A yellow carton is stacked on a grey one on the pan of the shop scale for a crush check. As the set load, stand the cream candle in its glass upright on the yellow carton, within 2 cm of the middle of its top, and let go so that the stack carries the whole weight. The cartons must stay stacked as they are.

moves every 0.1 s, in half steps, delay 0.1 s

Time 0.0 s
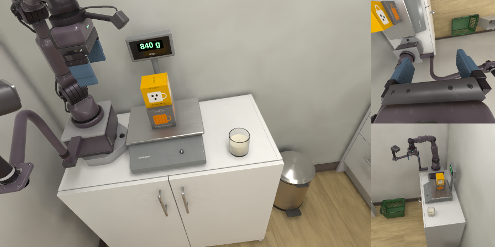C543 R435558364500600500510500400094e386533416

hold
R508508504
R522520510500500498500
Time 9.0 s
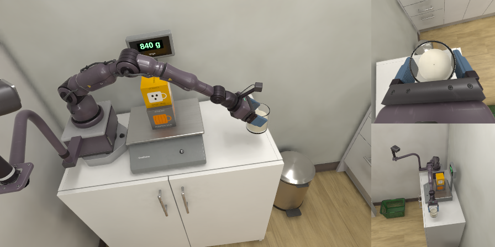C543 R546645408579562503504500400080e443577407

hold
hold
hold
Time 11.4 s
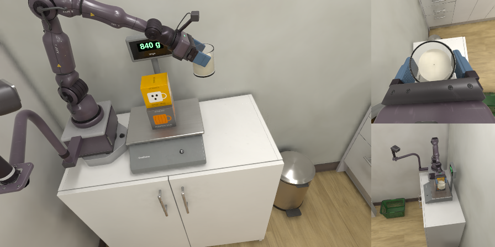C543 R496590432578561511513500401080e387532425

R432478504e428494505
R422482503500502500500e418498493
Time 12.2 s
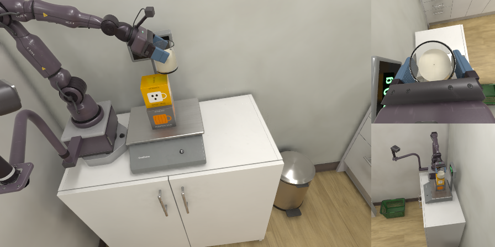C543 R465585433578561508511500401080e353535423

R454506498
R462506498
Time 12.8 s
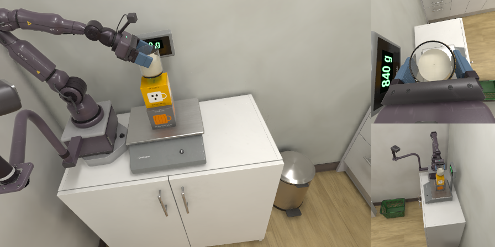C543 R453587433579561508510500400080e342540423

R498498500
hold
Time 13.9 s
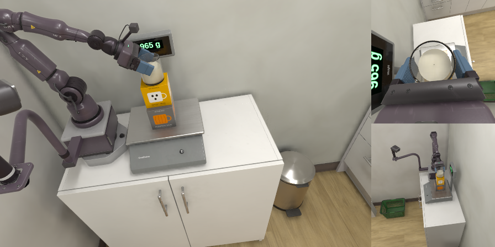C543 R454594433579561508510500400080e345538423

hold
hold
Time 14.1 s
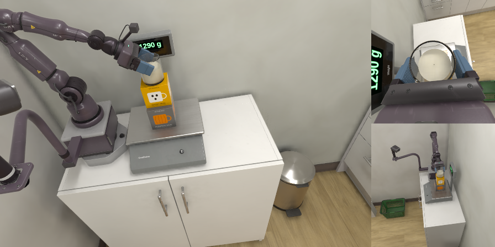C543 R454594433579561508510500400080e345538423

R500504500500500500515
hold
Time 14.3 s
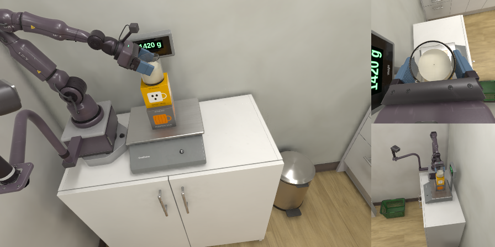C543 R454595433579561508510500400093e345538423

hold
hold
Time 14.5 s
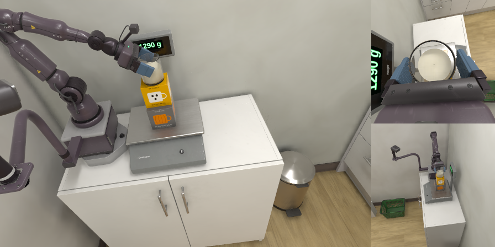C543 R454595433579561508510500400094e346538423

R500492500
R500478500
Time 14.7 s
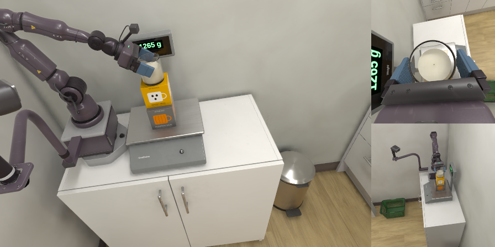C543 R454594433579561508510500400094e345538423

R500460500
R500444500e482508494
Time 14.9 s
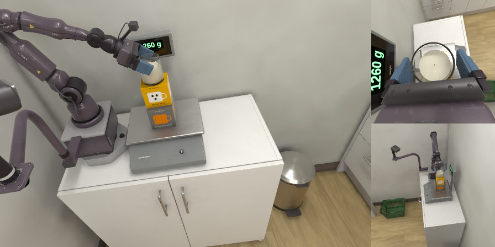C543 R454590433579561508510500400094e344539423

R500434500e484508494
R500430500e488506496
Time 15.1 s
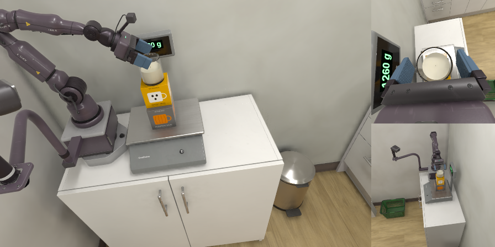C543 R454583433579561508510500400094e342540422

R500436500
R500450500
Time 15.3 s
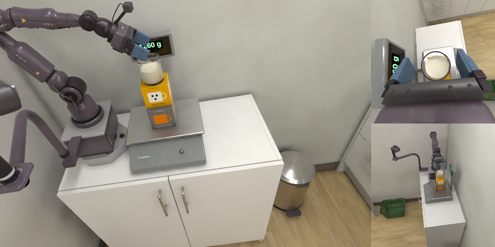C543 R454576433578562508510500400094e341541422

R500468500
hold
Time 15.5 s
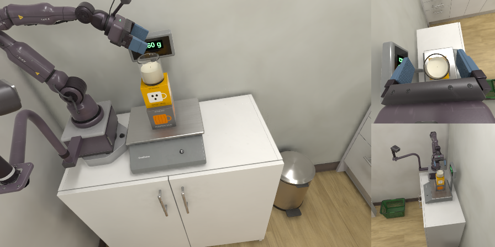C543 R454572433578562508510500400094e341541422

hold
R502500500
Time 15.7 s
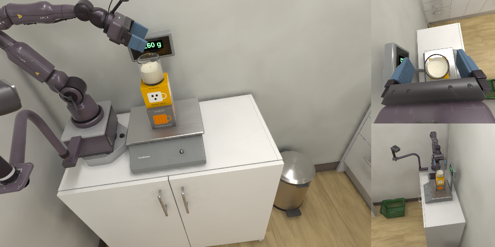C543 R454572433579561508510500400094e341541422

hold
R500500500
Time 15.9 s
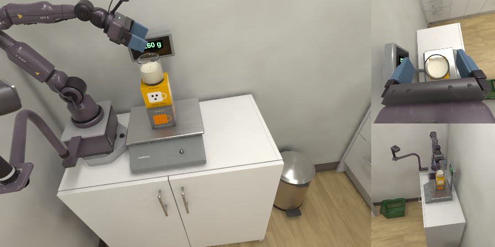C543 R454572433579561508510500400094e341541422

hold
hold
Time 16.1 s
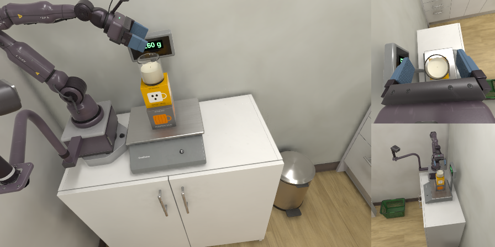C543 R454572433579561508510500400094e341541422

hold
hold
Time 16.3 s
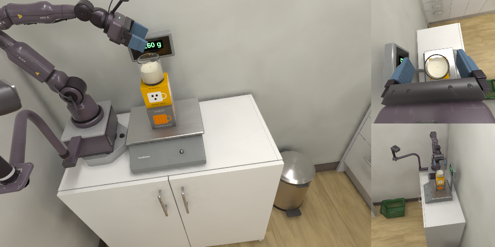C543 R454572433579561508510500400094e341541422

hold
hold
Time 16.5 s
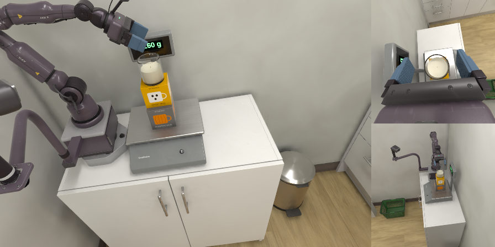C543 R454572433579561508510500400094e341541422

hold
hold
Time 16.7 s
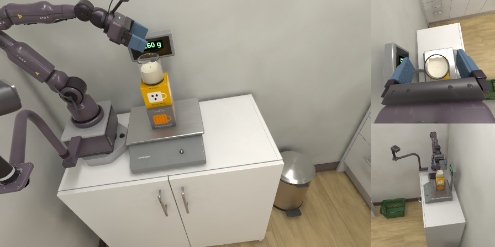C543 R454572433579561508510500400094e341541422

done
